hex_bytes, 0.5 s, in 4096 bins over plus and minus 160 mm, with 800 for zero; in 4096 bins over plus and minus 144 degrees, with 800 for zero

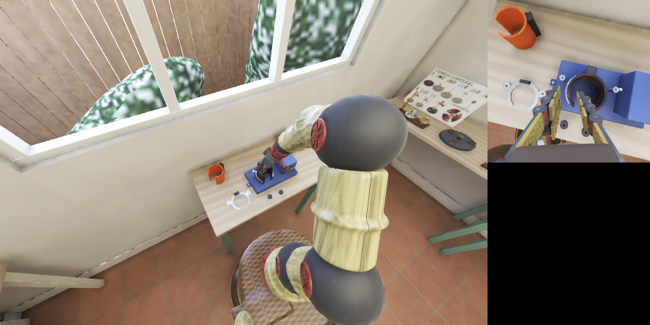R 100 745 517, -22 94 24, 72 -1 69, 29. Camera 923, 0 80 60, 100 0 0

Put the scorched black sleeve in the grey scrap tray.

7D480A86A8037FE802C6F
